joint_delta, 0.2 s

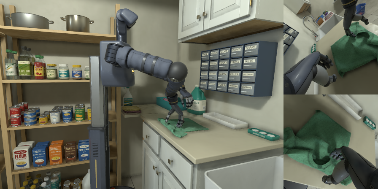R joints 76 17 -113 104 53 -67 86, 398 5 948, -37 -9 -93, 90 22 -38, 70, tips 15 4 125, 21 89 126, 4 89 125, -13 89 121, -28 92 108. L joints 64 62 -85 100 91 -37 -32, 519 234 1021, 8 1 -100, -48 88 -3, 29, tips 15 -25 124, 21 -69 125, 4 -69 125, -12 -69 122, -28 -72 109. Torso joints 876. Base. Camera 288 -1078 1286, -9 99 -13, 100 10 1

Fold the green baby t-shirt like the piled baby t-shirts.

R493500496495492505501499t500500500i500500500m500500500r500500500l500499500 L514480488461549474424499t500500500i500500500m500500500r500500500l500500500 T501 B500500500
